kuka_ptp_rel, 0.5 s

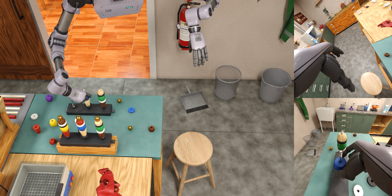R joints -11 32 101 74 -88 -43, 281 -297 147, -46 21 -86, 52 85 -7, 25, tips 15 19 124, 23 72 125, 5 45 63, -12 43 55, -28 40 51. L joints 4 74 125 -122 71 -144, 418 341 433, 0 0 -100, -100 0 0, 96, tips 15 12 123, 26 -105 124, 5 -106 125, -16 -106 122, -40 -102 103. Torso joints 801. Base. Camera 1607 -119 1482, -67 11 -73, 21 98 -5

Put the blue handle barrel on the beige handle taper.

R: PTP_REL {A1 2.39, A2 10.42, A3 -7.64, A4 10.42, A5 14.32, A6 8.65}
R: GRIP(28.0)
R: SET_thumb({thumb_x -3.1, thumb_y -18.1, thumb_z 3.5})
R: SET_index({index_x 1.6, index_y 18.9, index_z 4.0})
R: SET_middle({middle_x 0.0, middle_y -1.1, middle_z 5.0})
R: SET_ring({ring_x -0.1, ring_y -2.0, ring_z 4.1})
R: SET_little({little_x -0.2, little_y -1.1, little_z 3.0})
L: PTP_REL {A1 -0.09, A2 0.10, A3 0.04, A4 0.02, A5 -0.09, A6 0.09}
